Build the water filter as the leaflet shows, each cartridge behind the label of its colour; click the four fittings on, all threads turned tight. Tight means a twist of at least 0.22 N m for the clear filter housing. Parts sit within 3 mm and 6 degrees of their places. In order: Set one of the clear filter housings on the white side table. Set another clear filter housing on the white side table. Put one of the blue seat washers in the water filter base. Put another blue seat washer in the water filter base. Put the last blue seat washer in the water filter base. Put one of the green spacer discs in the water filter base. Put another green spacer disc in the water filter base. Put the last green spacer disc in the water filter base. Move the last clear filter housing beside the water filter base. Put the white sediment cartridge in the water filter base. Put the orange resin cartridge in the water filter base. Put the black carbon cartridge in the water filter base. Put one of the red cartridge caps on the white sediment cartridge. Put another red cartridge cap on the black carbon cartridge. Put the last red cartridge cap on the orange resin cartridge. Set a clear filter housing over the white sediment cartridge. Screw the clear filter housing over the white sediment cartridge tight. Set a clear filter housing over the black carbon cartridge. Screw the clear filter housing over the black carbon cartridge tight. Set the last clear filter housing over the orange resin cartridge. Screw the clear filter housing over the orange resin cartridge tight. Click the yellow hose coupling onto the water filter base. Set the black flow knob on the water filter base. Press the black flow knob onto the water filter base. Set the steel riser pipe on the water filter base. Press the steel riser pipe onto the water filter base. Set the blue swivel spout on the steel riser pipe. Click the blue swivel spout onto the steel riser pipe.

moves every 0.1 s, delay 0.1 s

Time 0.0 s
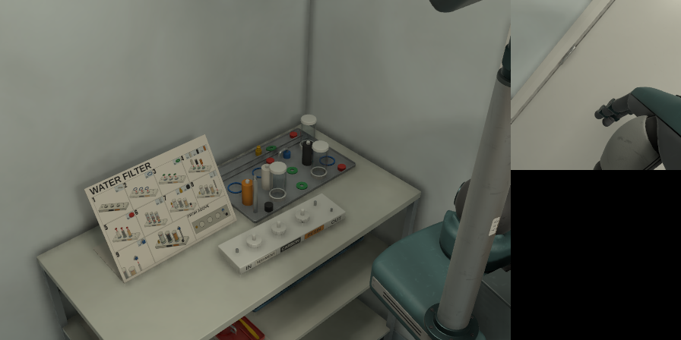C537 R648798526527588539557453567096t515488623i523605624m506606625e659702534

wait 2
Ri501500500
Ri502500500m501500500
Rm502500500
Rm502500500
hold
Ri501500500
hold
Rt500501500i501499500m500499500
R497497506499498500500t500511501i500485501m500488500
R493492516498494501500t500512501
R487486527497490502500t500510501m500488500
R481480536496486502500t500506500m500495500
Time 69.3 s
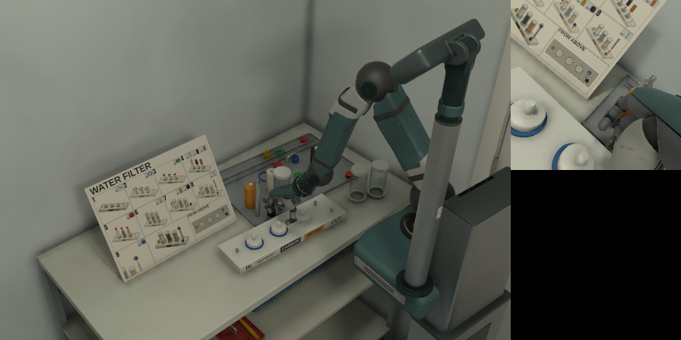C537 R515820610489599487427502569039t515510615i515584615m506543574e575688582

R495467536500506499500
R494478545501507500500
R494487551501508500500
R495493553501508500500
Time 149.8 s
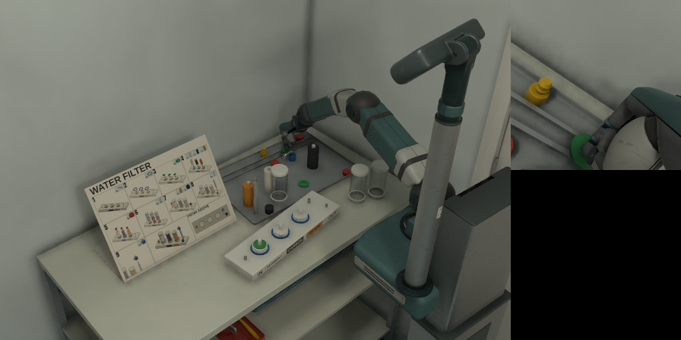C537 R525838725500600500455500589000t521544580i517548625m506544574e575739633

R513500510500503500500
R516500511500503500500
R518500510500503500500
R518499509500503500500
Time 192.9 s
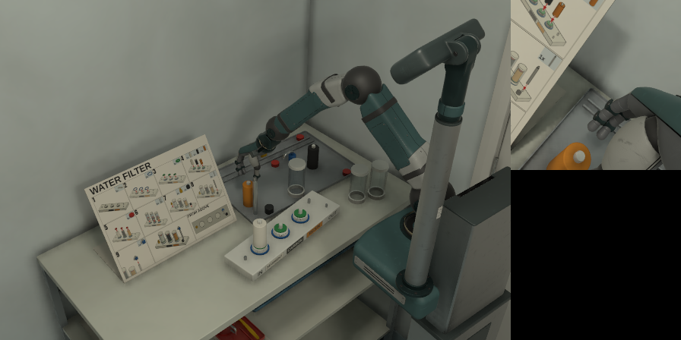C537 R491812650496599486435508576051t515514624i524580625m506580625e566699597

R500519500
R500517500
R501516500
R500515500
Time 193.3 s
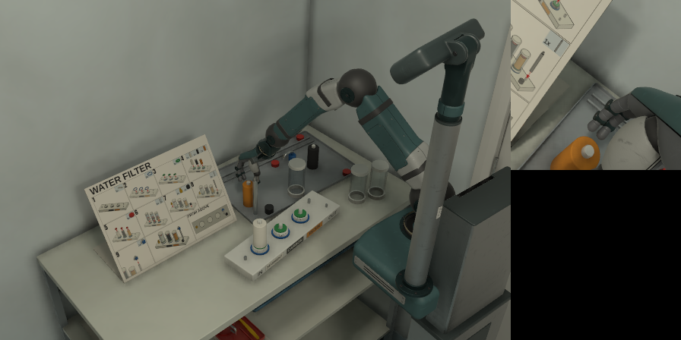C537 R491819650496599486435509576051t515514624i524580625m506580625e564703599

R500510500
hold
hold
Rt500505500i500495500m500495500
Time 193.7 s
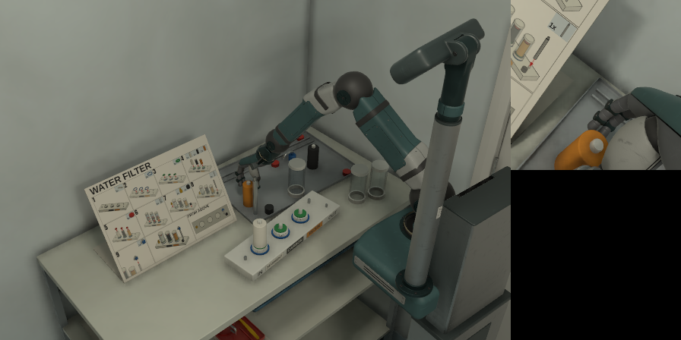C537 R491824650496599486435508576051t515514624i524580625m506580625e562705600

hold
Rt500505500i500495500m500495500
Rt500504500i500495500m500495500
Rt500504500i500495500m500495500
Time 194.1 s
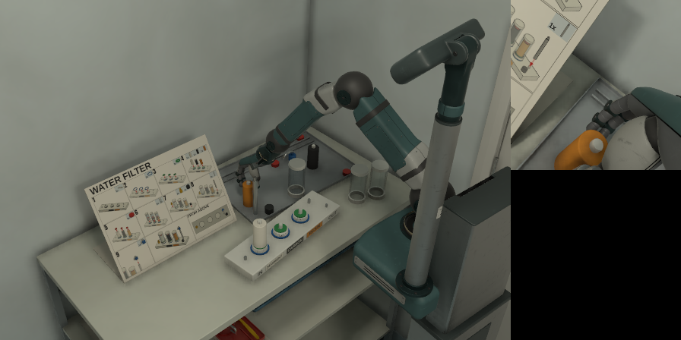C537 R491824650496599486435508576042t515518624i524576626m506576625e562705600

Rt500504500i500495500m500495500
Rt500504500i500494500m500495500
Rt500501500i500499500m500499500
Rt500511498i499495499m500496499
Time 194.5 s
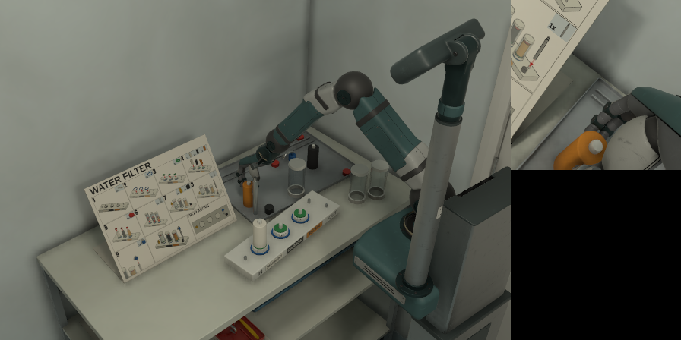C537 R491824650496599486435508576035t515520625i524570626m506571626e562705600

Rt501521495i499492498m500492497
Rt502527492i498488496m499488495
hold
Rt503526492i498486496m499486495
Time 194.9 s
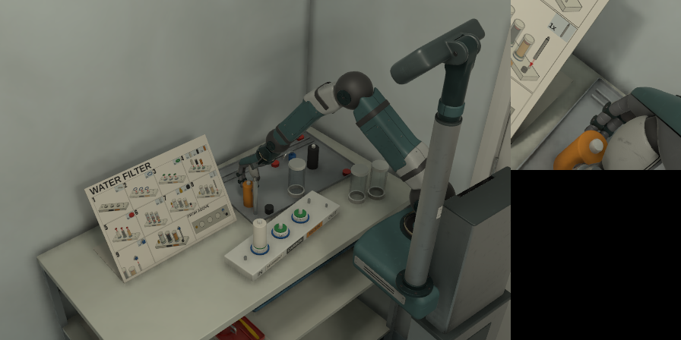C537 R491824650496599486435508576032t515523624i524570625m506570625e562705600

hold
hold
R503491501m500487496
R509482502500501499500
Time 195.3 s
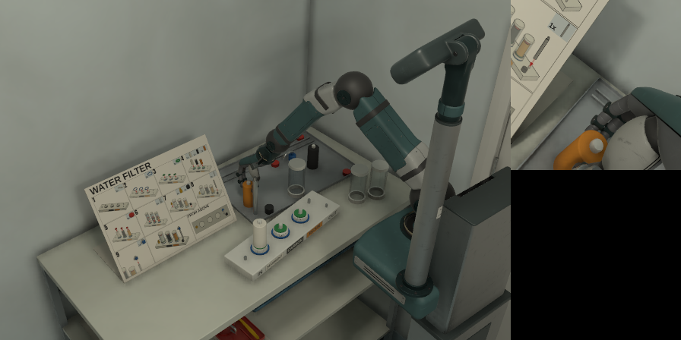C537 R491823650496599486435508576032t516523624i524570625m506570625e562705600

R522478505500503500500
R534480506500505500500
R540482500500505500500
R542484490500504500500
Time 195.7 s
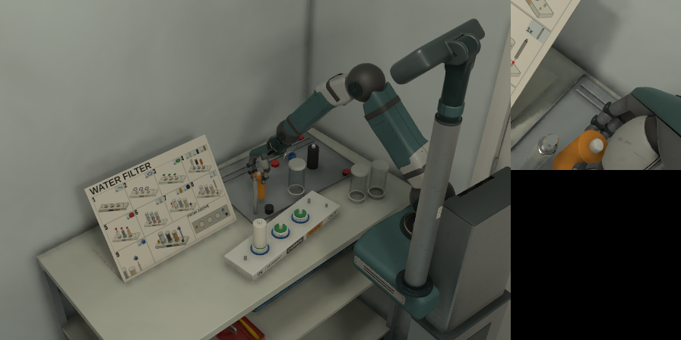C537 R502815652495599486439508579032t516523624i524570625m506570625e569698598

R540484480t501526492
R537485472499501499500
R534485468499500499500
R531486466
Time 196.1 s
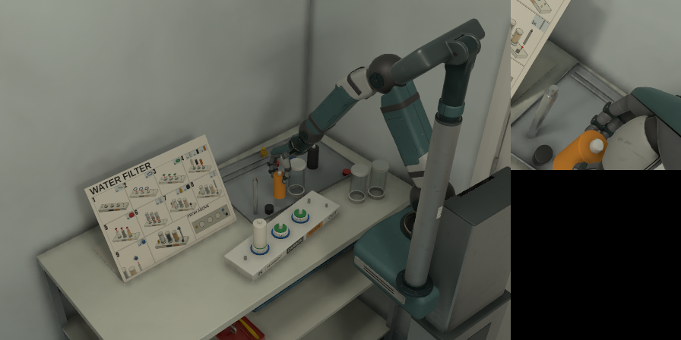C537 R518808642495599486442508581032t515523624i524570625m506570625e580688591

R530487465500499500500
R528491466
R521499474499498499500
R514506483
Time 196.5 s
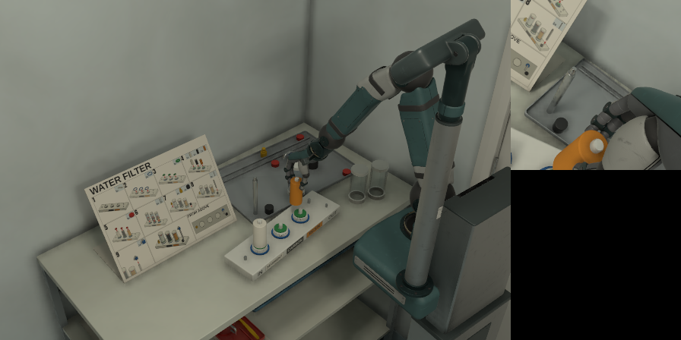C537 R530804628494599486441508580032t515523624i524570625m506570625e592680579

R506506492
hold
hold
hold
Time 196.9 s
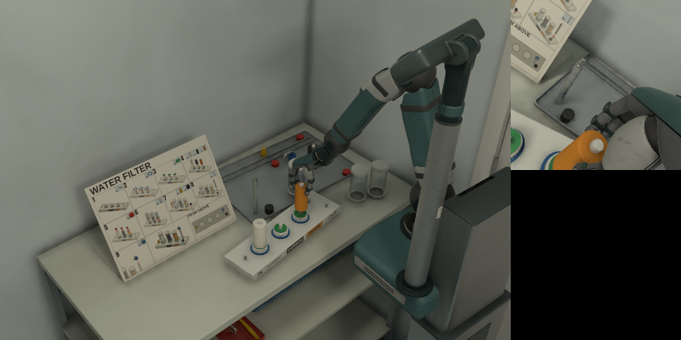C537 R533806625496599486440509579032t515523624i524570625m506570625e593679578

R500503500501498500500
R500506499502497500500
R499508499502497500500
R499509500
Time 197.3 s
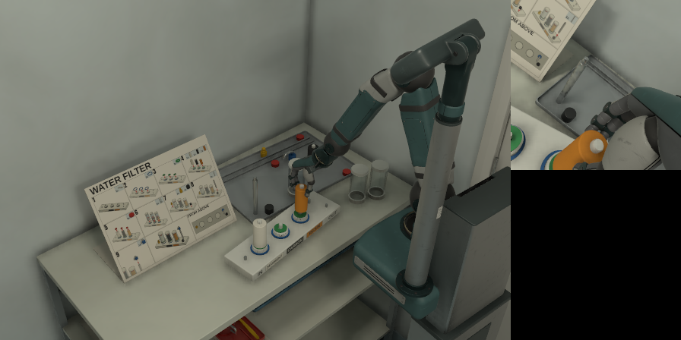C537 R533807625496599487438507578032t515523624i524570625m506570625e592680578

R500510500
R500509500
R500505500
hold
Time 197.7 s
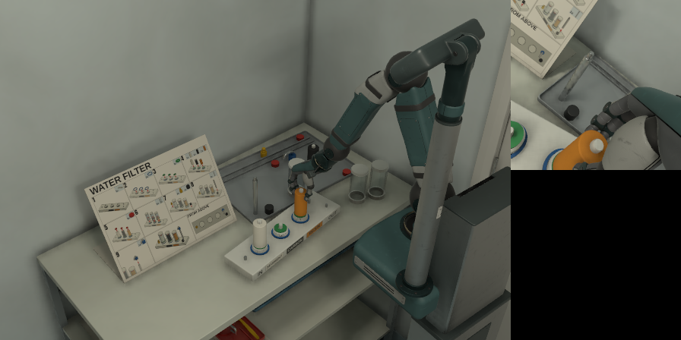C537 R533811625496599488437507577032t515523624i524570625m506570625e589681581

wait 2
R500500500t500513497i499493499m500493498
Rt500501500i500499500m500499500
Rt500498500i500502500m500502500
Rt500496500i500504500m500504500
Rt500491500i500510500m500510500
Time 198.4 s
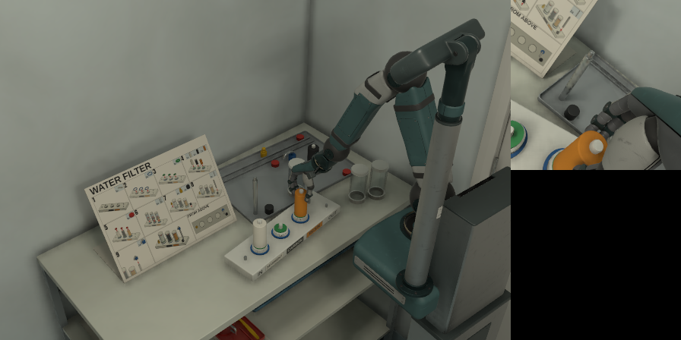C537 R533812625496599488437507577036t515521624i524572625m506572626e589682581

Rt500491500i500509500
Rt500494500i500506500m500506500
Rt500499500i500501500m500501500
hold
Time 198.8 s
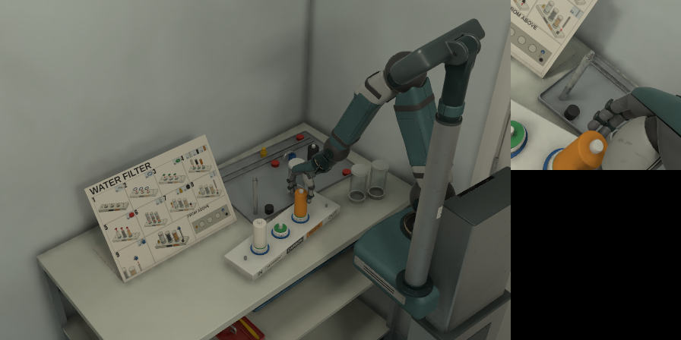C537 R533812625496599488437507577052t515513624i524580625m506580626e589682581

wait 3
R501489502500501500500t500499500i500501500m500501500
R502477507
R504471519501503500500
R506474533502505500500
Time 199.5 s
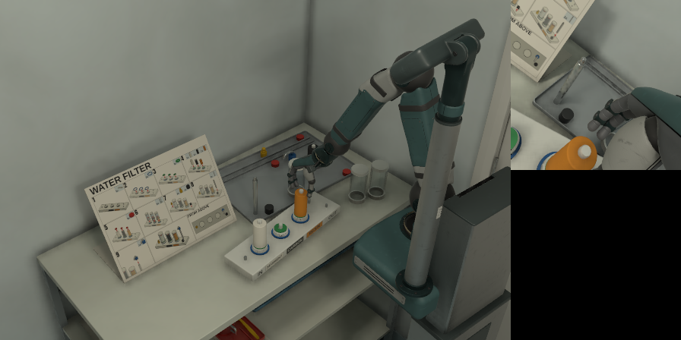C537 R533805627496599488438507578053t515513624i524581625m506581626e592680579

R508484545502507499500
R510494551502508499500
R511501553502507499500
R511503554503506499500
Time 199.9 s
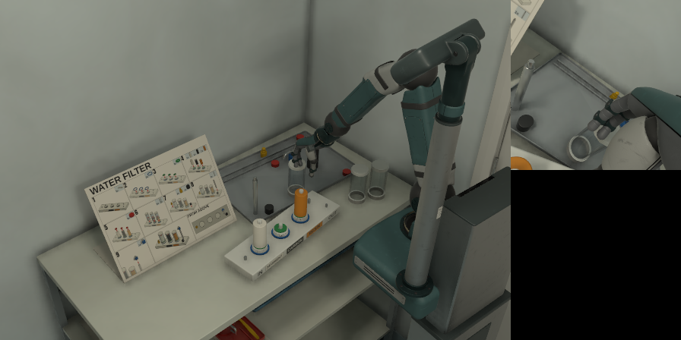C537 R536800646496600491446505584053t515512624i524581625m506581626e595680581

R512504554503506499500
R512504555503506499500
R512504554503505499500
R512504554503504498500
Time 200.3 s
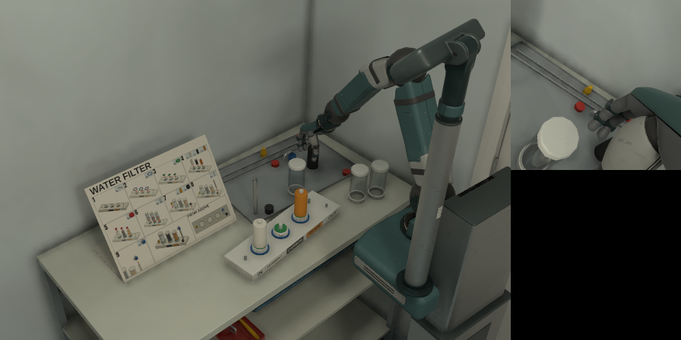C537 R540801668497600495454503589053t515512624i524581625m506581626e592685593

R512504554503504498500
R511506553503504499500
R511512550503503499500
R510518545502502499500
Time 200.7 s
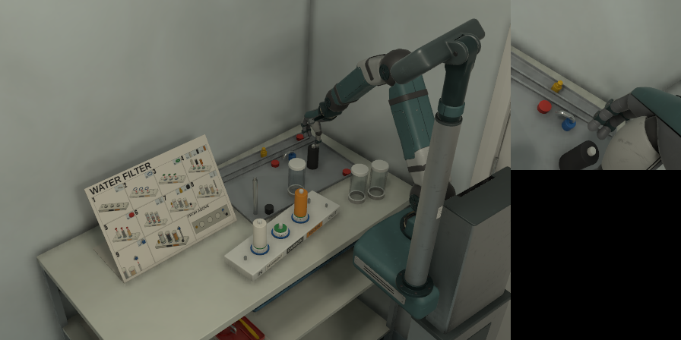C537 R545803691499600498459501591053t515512624i524581625m506581626e590692605

R507523530502501499500
R504524516
R502515505501500500500
hold
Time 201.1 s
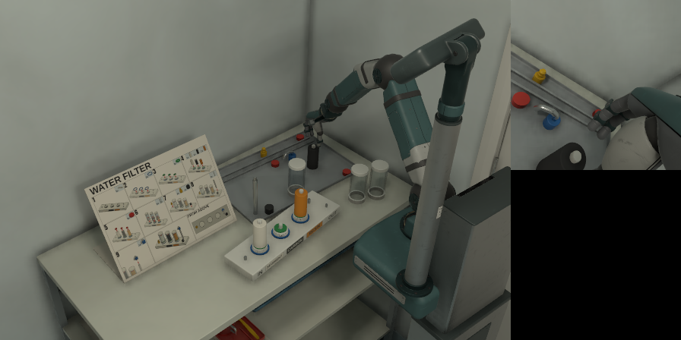C537 R547812702500600500460501592053t515512624i524581625m506581626e589701616

R500500500
hold
R500502500
R500508500
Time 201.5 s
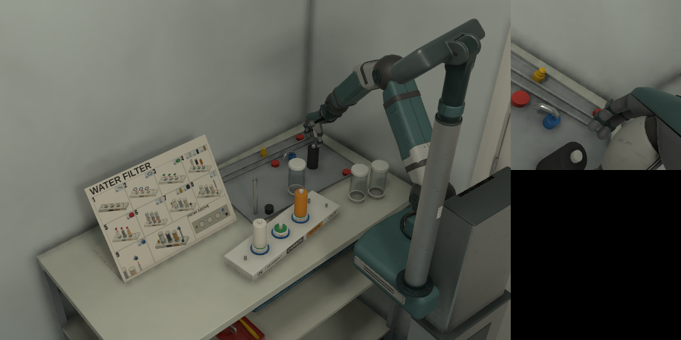C537 R547813702500600500460500592053t515512624i524581625m506581626e588702616

R500515499
R500518499
R500518500
R500517500
